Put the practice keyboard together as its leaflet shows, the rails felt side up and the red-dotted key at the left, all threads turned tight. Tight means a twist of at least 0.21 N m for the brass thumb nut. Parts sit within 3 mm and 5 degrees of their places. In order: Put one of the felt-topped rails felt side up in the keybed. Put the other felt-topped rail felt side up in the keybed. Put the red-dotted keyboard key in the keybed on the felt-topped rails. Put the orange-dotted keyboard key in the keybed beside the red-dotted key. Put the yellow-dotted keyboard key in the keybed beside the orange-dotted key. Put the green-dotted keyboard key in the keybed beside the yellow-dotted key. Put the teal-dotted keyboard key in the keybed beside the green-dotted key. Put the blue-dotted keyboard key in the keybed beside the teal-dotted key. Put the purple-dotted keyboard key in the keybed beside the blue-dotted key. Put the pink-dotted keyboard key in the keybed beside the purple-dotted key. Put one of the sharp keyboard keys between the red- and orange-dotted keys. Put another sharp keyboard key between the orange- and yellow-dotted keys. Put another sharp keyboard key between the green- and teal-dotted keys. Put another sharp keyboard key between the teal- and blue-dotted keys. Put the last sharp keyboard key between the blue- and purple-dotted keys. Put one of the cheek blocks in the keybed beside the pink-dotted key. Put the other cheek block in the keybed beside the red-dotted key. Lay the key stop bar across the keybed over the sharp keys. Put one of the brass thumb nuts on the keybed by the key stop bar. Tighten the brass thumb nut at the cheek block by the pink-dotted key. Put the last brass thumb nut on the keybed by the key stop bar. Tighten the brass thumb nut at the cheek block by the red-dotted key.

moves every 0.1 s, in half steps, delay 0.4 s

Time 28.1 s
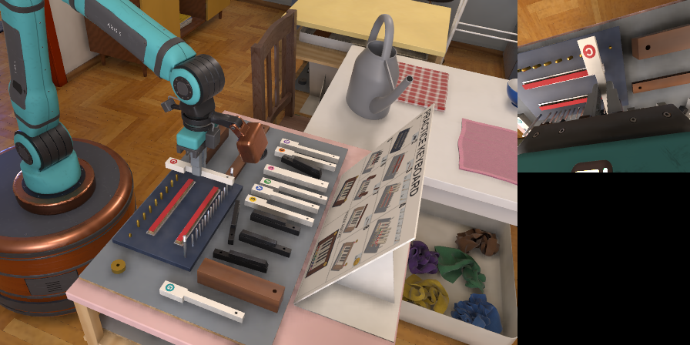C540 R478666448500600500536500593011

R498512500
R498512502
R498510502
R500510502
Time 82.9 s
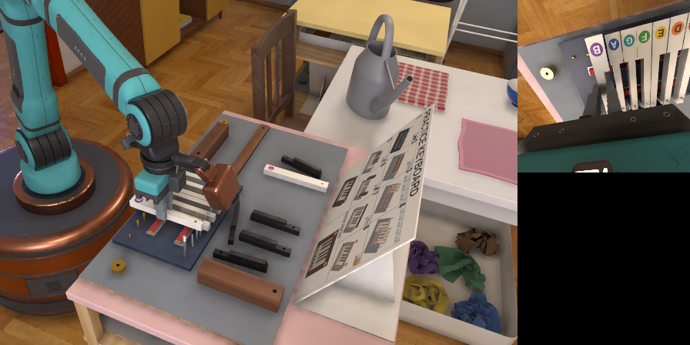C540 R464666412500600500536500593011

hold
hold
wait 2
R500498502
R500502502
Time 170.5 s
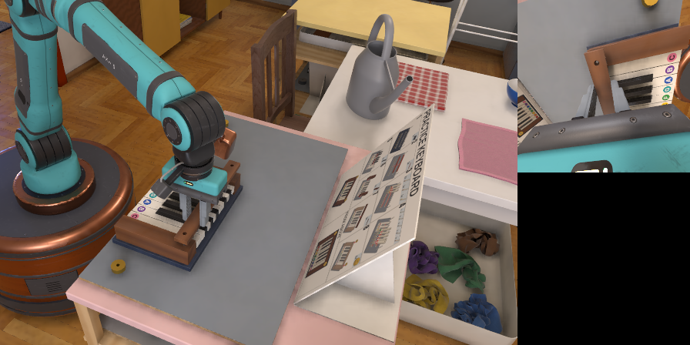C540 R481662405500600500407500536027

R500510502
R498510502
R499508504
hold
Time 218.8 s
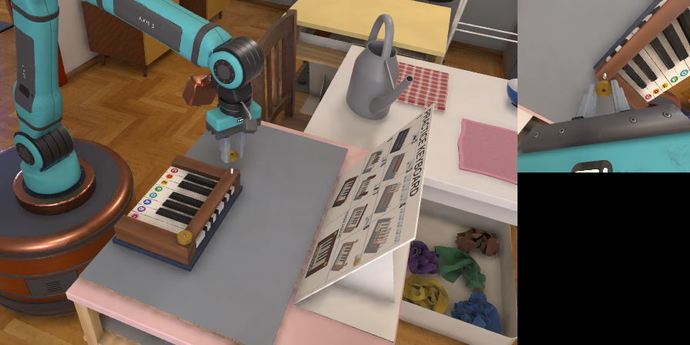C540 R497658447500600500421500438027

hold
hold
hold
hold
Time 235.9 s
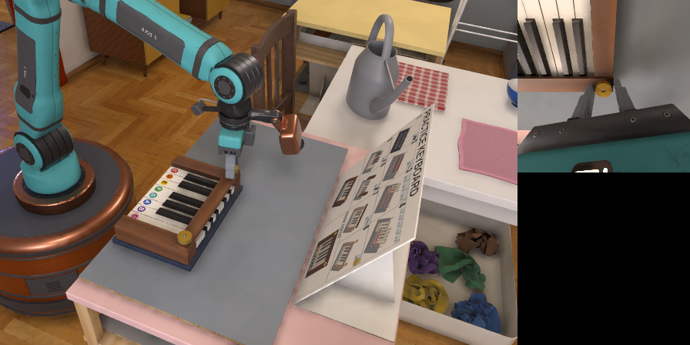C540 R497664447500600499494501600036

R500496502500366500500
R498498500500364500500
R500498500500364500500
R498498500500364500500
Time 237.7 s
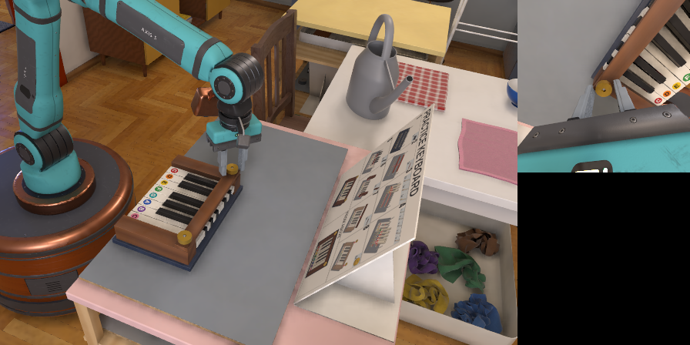C540 R497664447500600500411500455027

R498498500500604500500
R498498500500626500500
R498498500500634500500
R498498500500636500500
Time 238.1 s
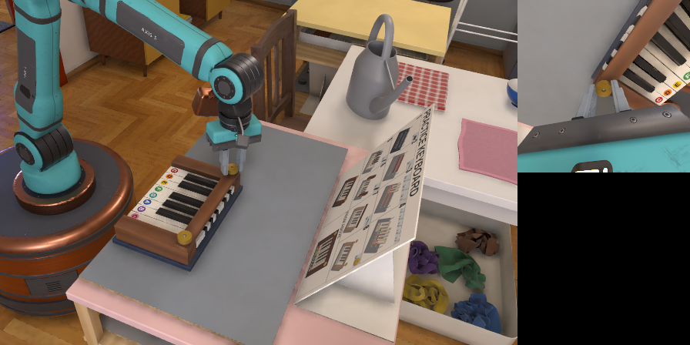C540 R497664447500600500406500466027

R498498500500636500500
R498498500498634500500
R498498500498634500500
R498498500500634500500
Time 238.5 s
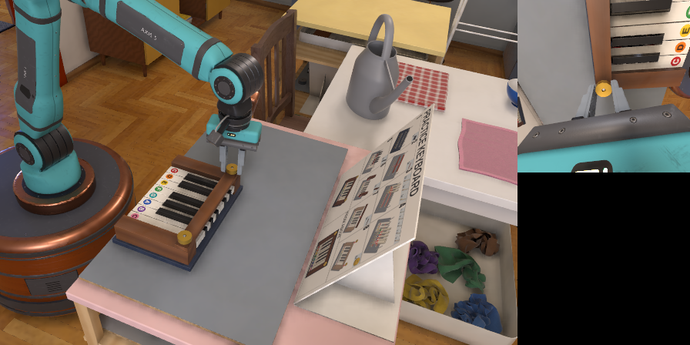C540 R497664447500600500408500540027

R498498502500636500500
R498498500500636500500
R498498502500636500500
R498498500500634500500
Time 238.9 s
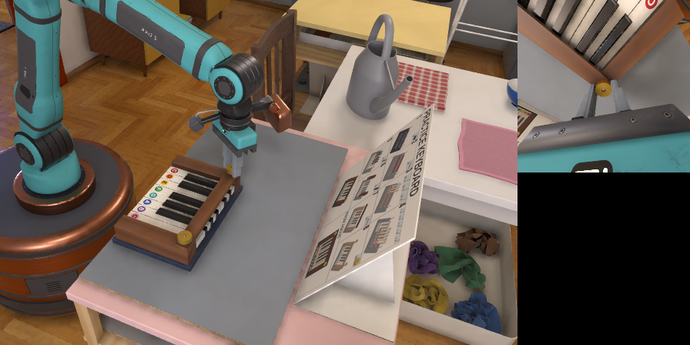C540 R497664447500600500472500596027

R498498502500634500500
R498498502500634500500
R498498502500636500500
R498498502500636500500
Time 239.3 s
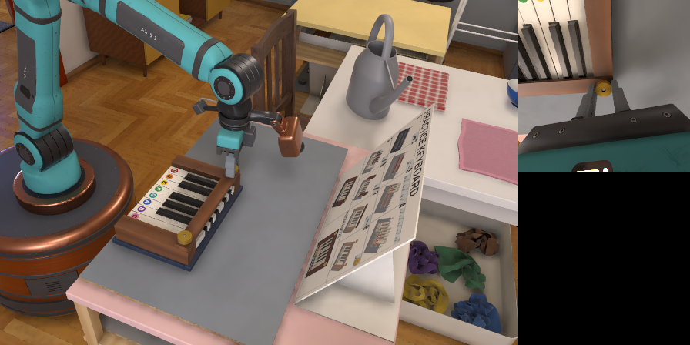C540 R497664447500600500539500592027

R498498502500636500500
R498498502500636500500
R498498502500634500500
R498498502500634500500
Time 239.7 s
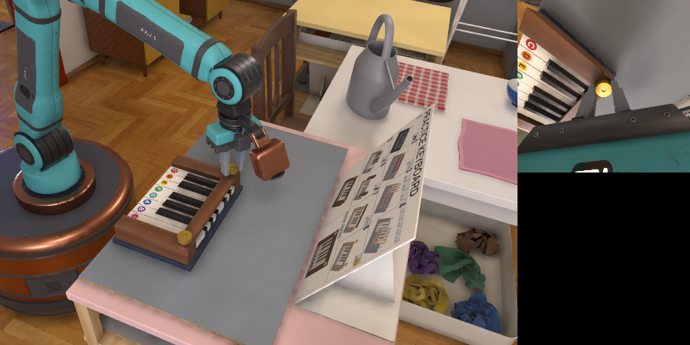C540 R497664447500600500596500528027

R498498502500634500500
R498498502500636500500
R498498502500636500500
R498498502500636500500
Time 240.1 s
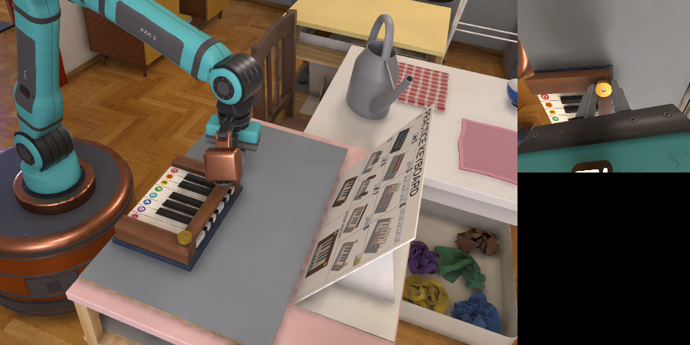C540 R497664447501600500592500461027

R498498502500634500500
R498498502500634500500
R498498502500612500500
R500498502500570500500
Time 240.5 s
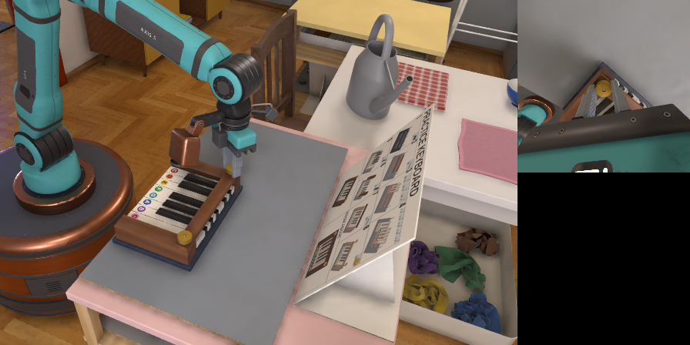C540 R497664447500600500537500407027

hold
R498498502500508500500
hold
hold
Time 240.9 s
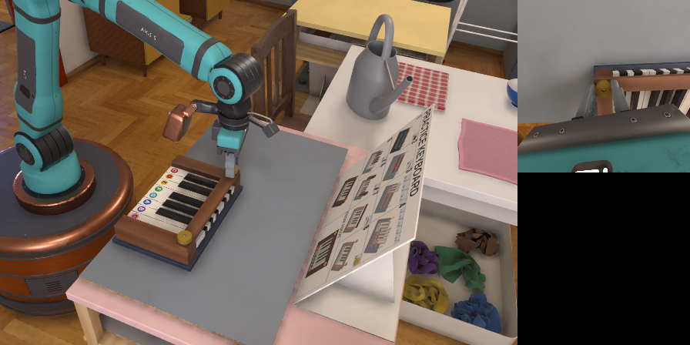C540 R497664447500600500470500405027

R498498502500500500510
R498498502500500500509
hold
hold
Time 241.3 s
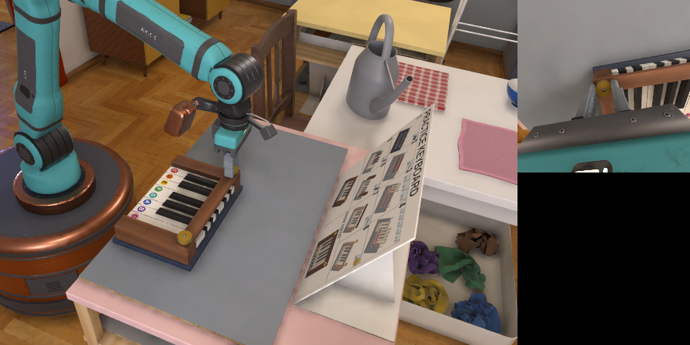C540 R497664447500600500468500405027

R500496500500492500500
R500496500500456500500
R500498500500414500500
R498498500500380500500
R498498500500368500500
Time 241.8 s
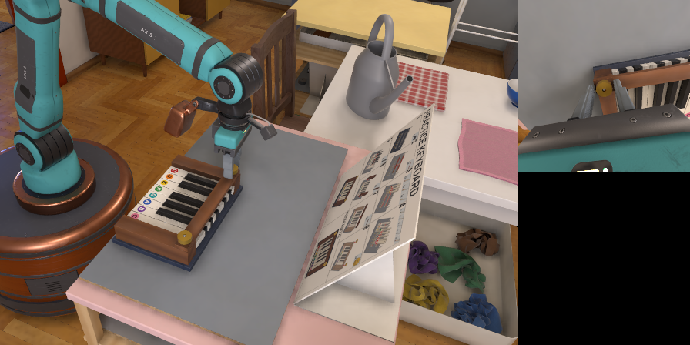C540 R497664447500600500469500405036

R498498500500364500500
R498498502500364500500
R498498502500364500500
R498496502500366500500
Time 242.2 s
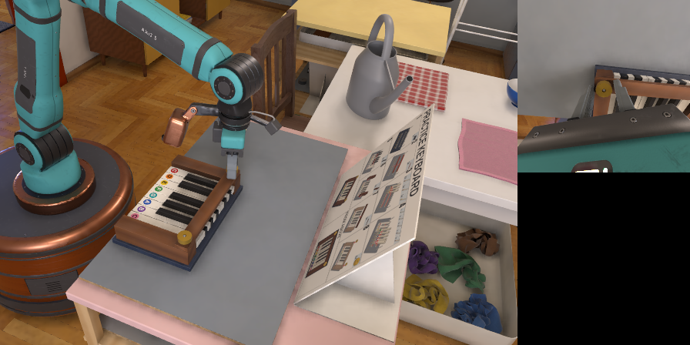C540 R497664447500600500525500403036

R498496500500366498500
R498496500500366498500
R498498500500364498500
R498498502500364500500
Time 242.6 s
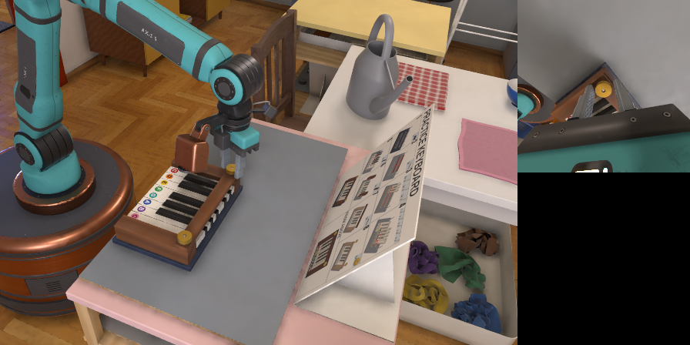C540 R497664447500600500581500442036

R498498502500364500500
R498498502500366498500
R498496500500366498500
R498496500500366498500
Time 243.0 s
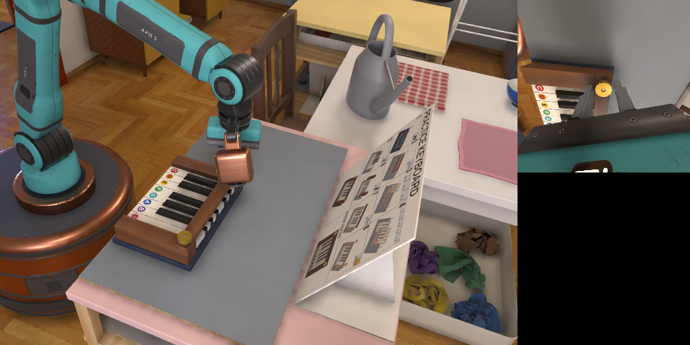C540 R497664447500600500599500516036

R498498500500364500500
R498498500500364500500
R498498500500364500500
R498498500502366500500
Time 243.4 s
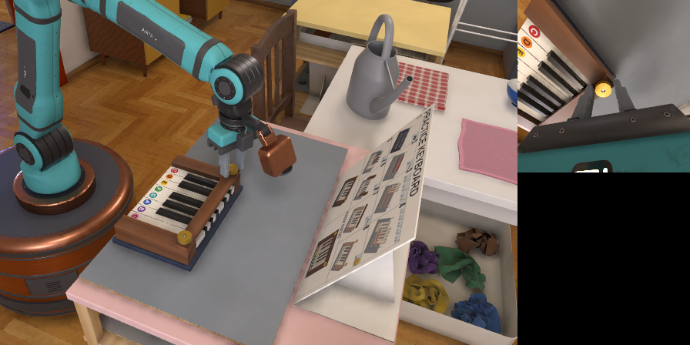C540 R497664447500600500559500581036

R498498502502366500500
R500498500502366500500
R500496500500364500500
R498496500500372500500
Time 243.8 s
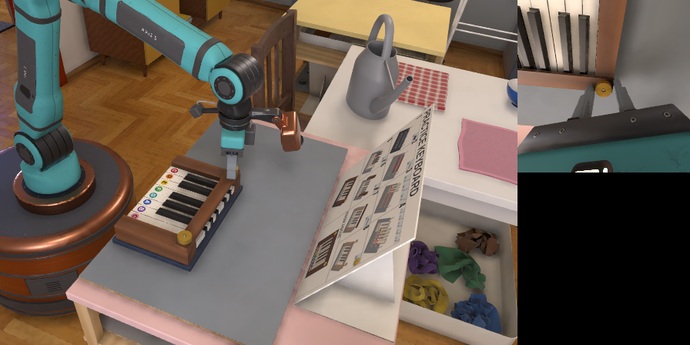C540 R497664447500600499484501599036

R498498502500408500500
R498498502
R500498500500484500500
hold
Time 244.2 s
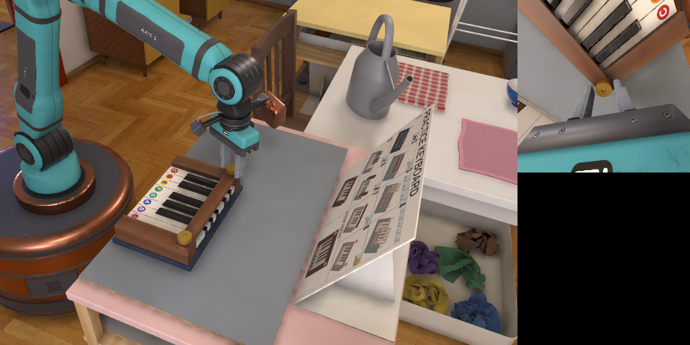C540 R497664447500600500414500551036

hold
hold
R498498502500502500464
hold
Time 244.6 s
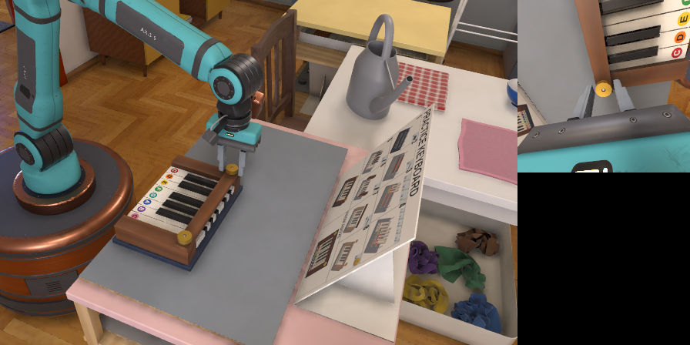C540 R497664447500600500405500531036

hold
R498498502500500500500
R498498502500522500500
R498498502500564500500
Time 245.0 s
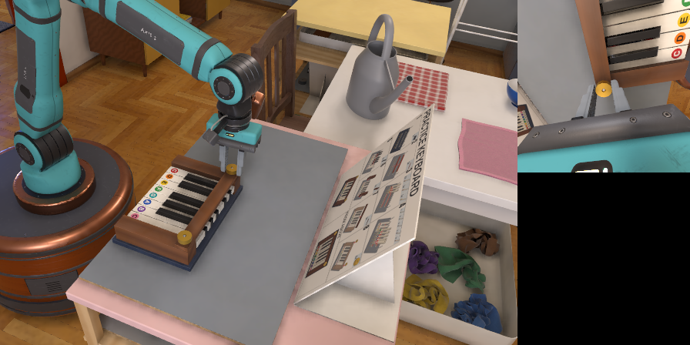C540 R497664447500600500405500532027

R498498502500604500500
R498498502500628500500
R498498502500634500500
R498498502500636500500
R498498502500636500500
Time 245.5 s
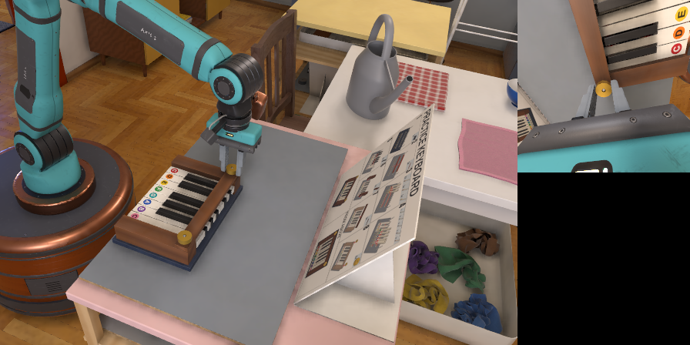C540 R497664447500600500418500557027

R498498502500636500500
R498498502500634500500
R498498502500634500500
R498498502500634500500
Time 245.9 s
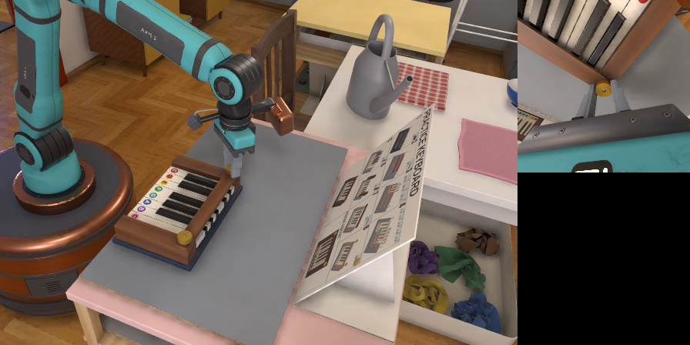C540 R497664447500600500472500596027

R498498502500636500500
R498498502500636500500
R498498502500636500500
R498498502500636500500
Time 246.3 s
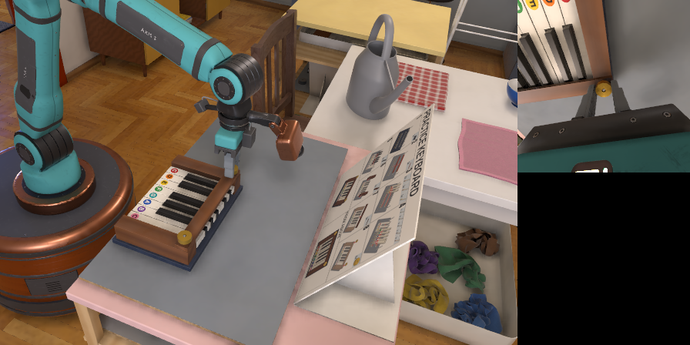C540 R497664447500600500556500583027

R498498500500636500500
R498498500500636500500
R498498500500634500500
R498498502500634500500
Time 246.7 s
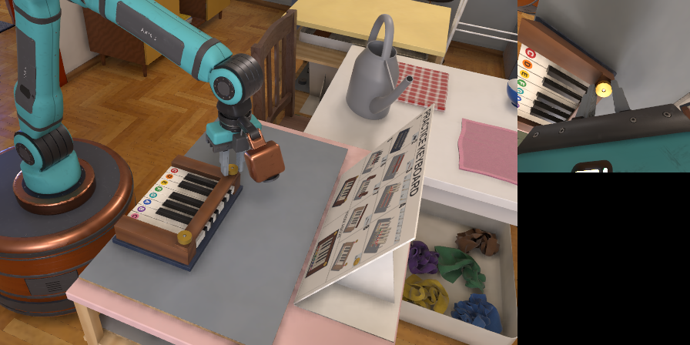C540 R497664447500600500596500528027

R498498502500634500500
R498498502500636500500
R498498502500636500500
R498498500500636500500
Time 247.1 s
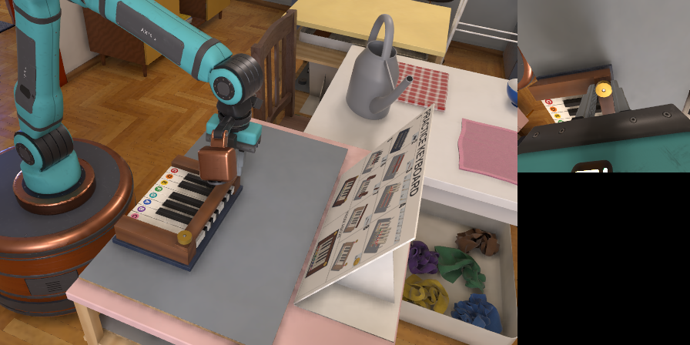C540 R497664447500600500588500452027

R498498500500636500500
R498498500500612500500
R498498502500570500500
hold
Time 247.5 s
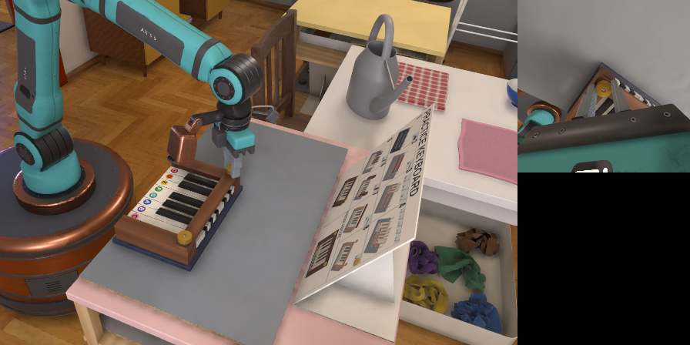C540 R497664447500600500528500404027

hold
hold
hold
R498498502500500500510
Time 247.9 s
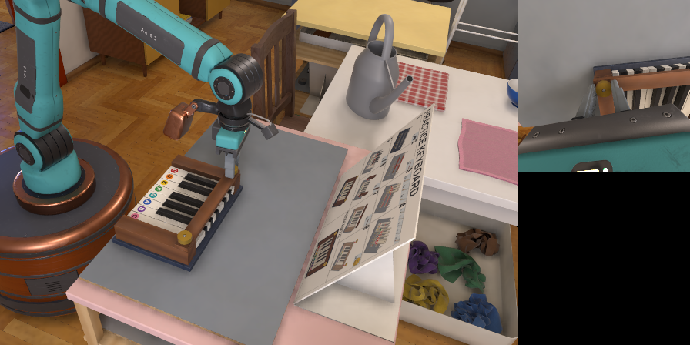C540 R497664447500600500470500405027

R498498502500500500509
hold
hold
R498496500500476500500
R498496500500434500500
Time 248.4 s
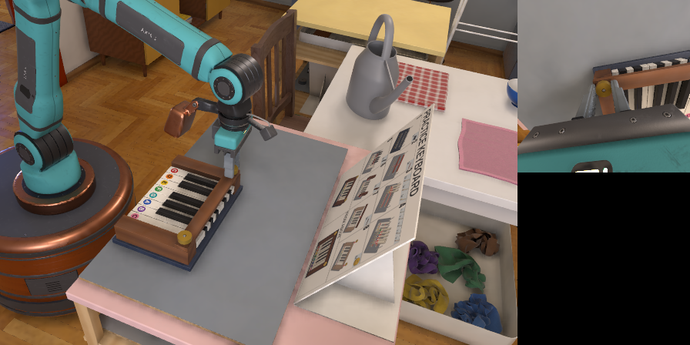C540 R497664447500600500468500405037

R498496500500394500500
R498498500500372500500
R498498500500366500500
R498498500500366500500
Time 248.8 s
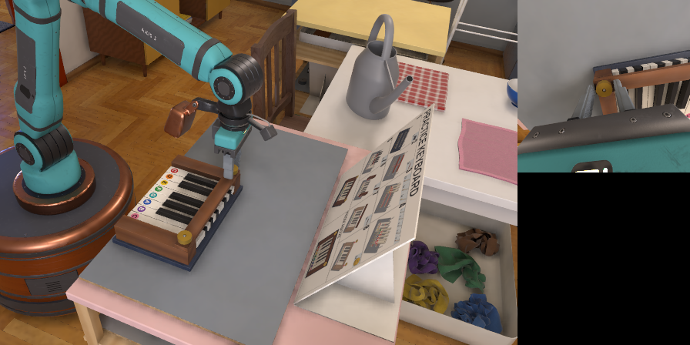C540 R497664447500600500474500403036

R498498502500366500500
R498498502500366500500
R498498502500364498500
R498496500500364498500
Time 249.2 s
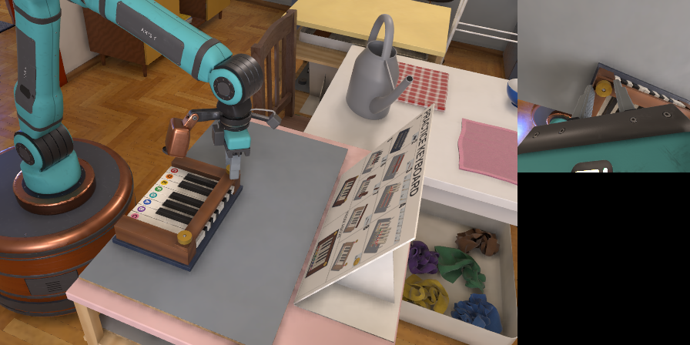C540 R497664447500600500552500415036

R498496500500364498500
R498496500500366498500
R500498502500366498500
R498498502500366498500
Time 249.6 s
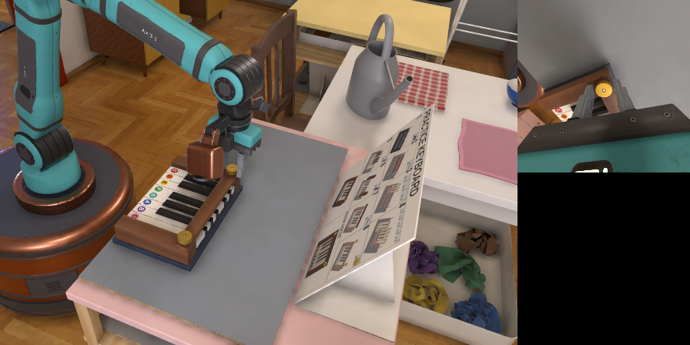C540 R497664447500600501597500477036

R498498502500364500500
R498498500500364500500
R500498500500364500500
R500498500500366498500
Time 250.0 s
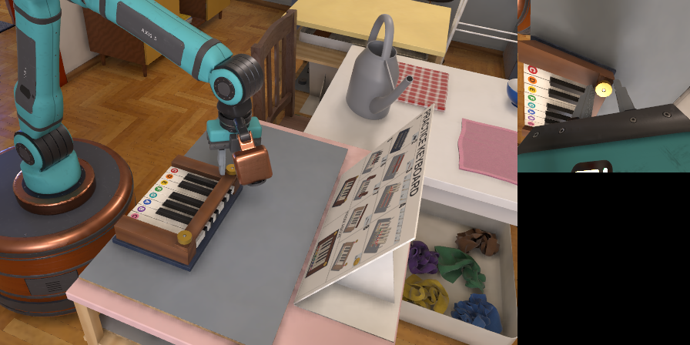C540 R497664447500600500590500543036

R498496500500366498500
R498496500500366500500
R498496500500364500500
R498498500500364500500
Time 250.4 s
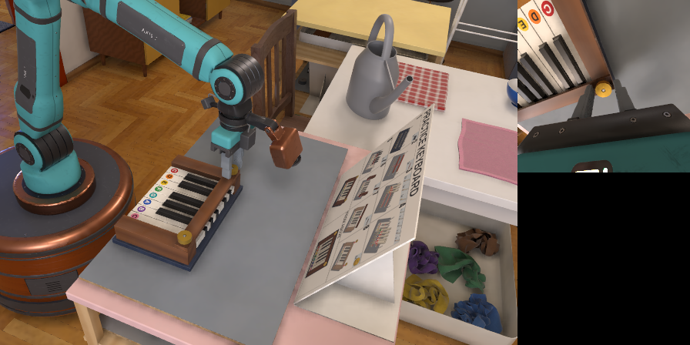C540 R497664447499600500533500594036

R498498502502364500500
R498498502502366500500
R500498500500388502500
R500498500500430500500
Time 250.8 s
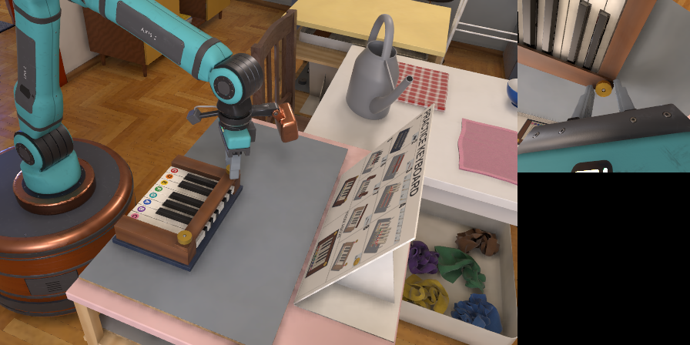C540 R497664447500600499448501585036

hold
hold
hold
hold
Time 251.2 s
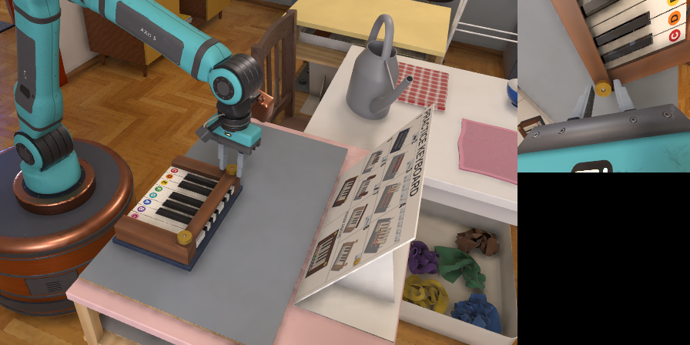C540 R497664447500600500408500538036

R498498500500500500464
hold
hold
hold
R498498500500526500500
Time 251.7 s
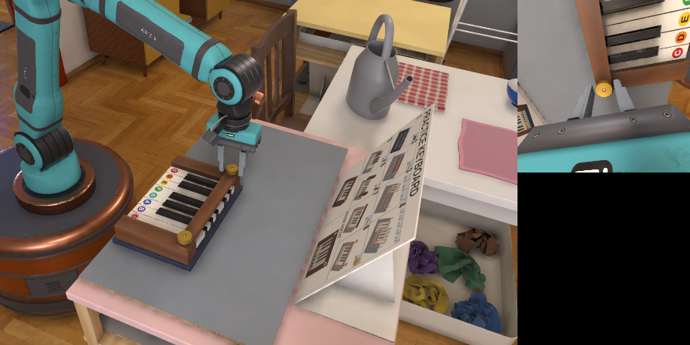C540 R497664447500600500405500532028

R498498500500570500500
R498498500500612500500
R498498500500634500500
R498498502500642500500
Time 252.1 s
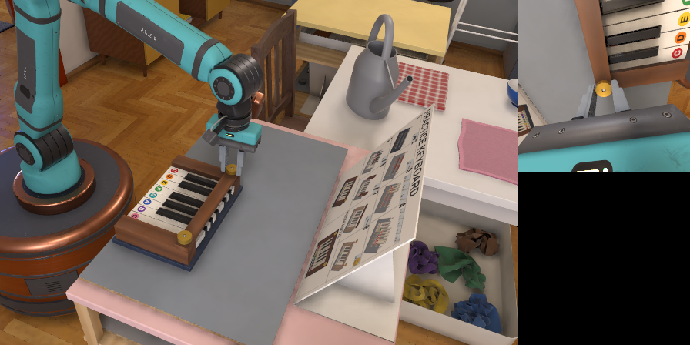C540 R497664447500600500407500537027

R498498502500642500500
R498498502500644500500
R498498500500644500500
R498498500500644500500
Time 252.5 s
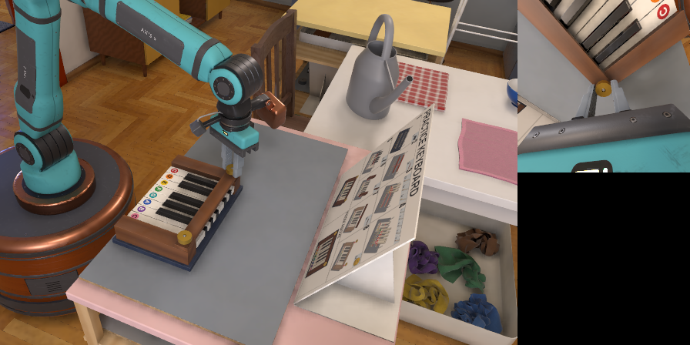C540 R497664447500600500449500586027

R498498500500644500500
R498498502500642500500
R498498502500642500500
R498498502500642500500
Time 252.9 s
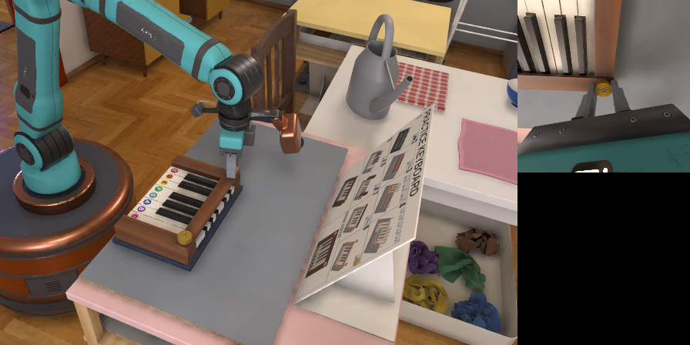C540 R497664447500600500530500596027

R498498502500644500500
R498498502500644500500
R498498502500644500500
R498498502500644500500
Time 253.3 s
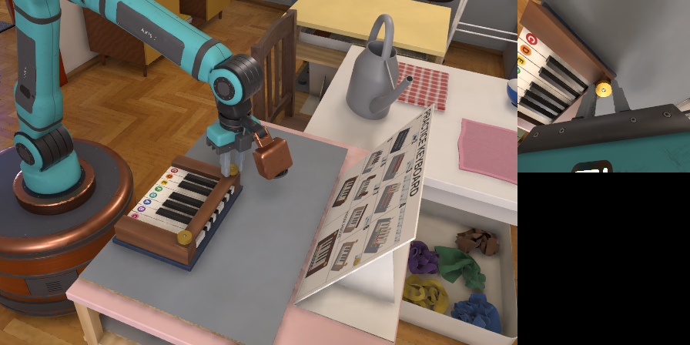C540 R497664447500600500590500543027

R498498502500644500500
R498498502500644500500
R498498502500644500500
R498498502500618500500
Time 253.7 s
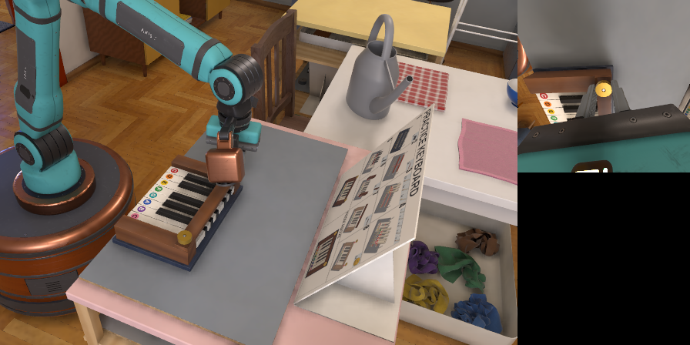C540 R497664447500600500588500452027

R498498502500574500500
hold
hold
hold
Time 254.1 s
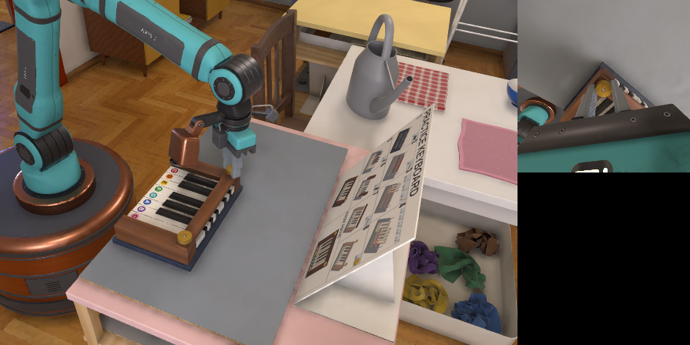C540 R497664447500600500536500407027

hold
R498498502500544500500
R498498502500580500500
R498498502500580500500
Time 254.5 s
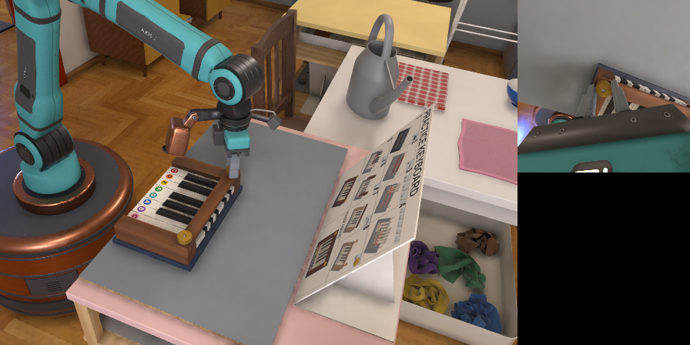C540 R497664447500600500523500403027

hold
R498496502502516500500
hold
hold
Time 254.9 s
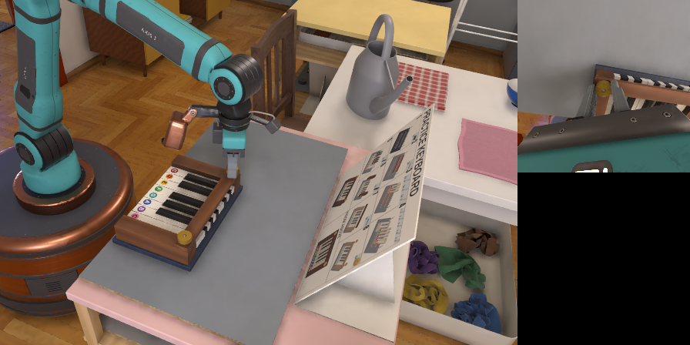C540 R497664447500600499490499400026

hold
R498496502500502500512
hold
hold
R500498500
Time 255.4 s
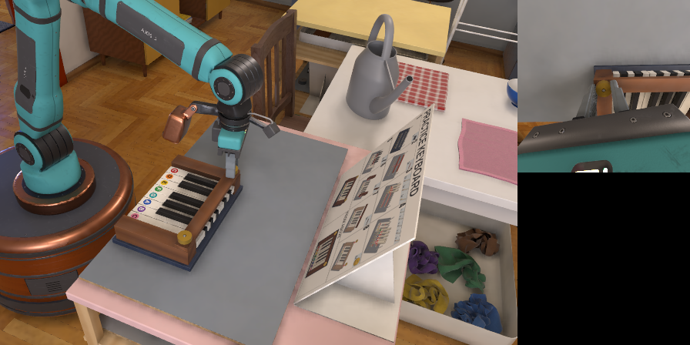C540 R497664447500600500484500401025

hold
R500496500
R498490500
R498482500
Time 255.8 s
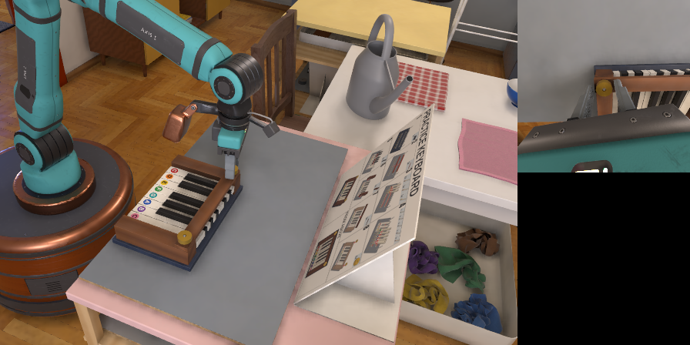C540 R497664447500600500483500401037

R496458503500496500500
R493426505500490500500
R482390511500472500500
R466360518500450500500
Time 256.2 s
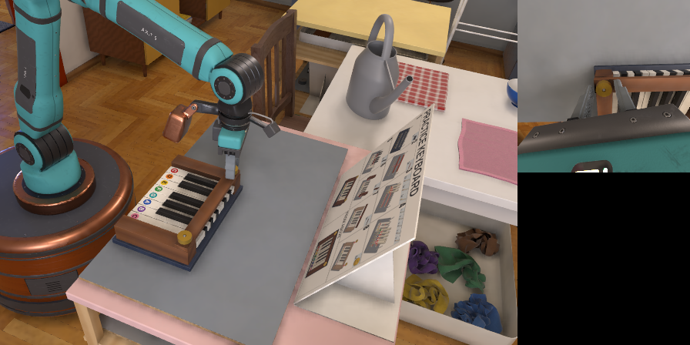C540 R497663447500600500483500401037

R450346526500424500500
R435340535500402500500
R427368540500388500500
R426414542500382500500
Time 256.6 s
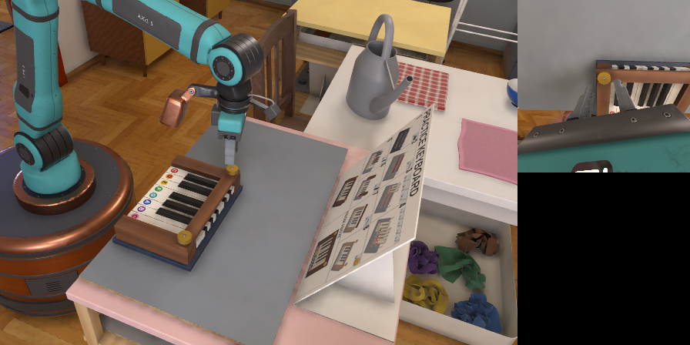C540 R495648448500600500496500400037

R429464540500390500500
R441496534500406500500
R455506523500432500500
R472506515500458500500
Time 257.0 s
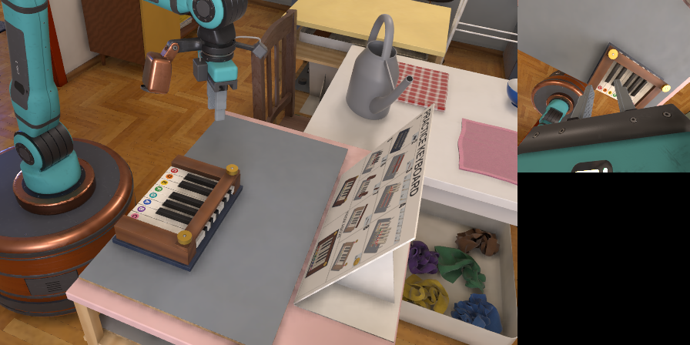C540 R483625455500600500561500420037

R485508506500480500500
R492512503500492500500
R496514503
hold
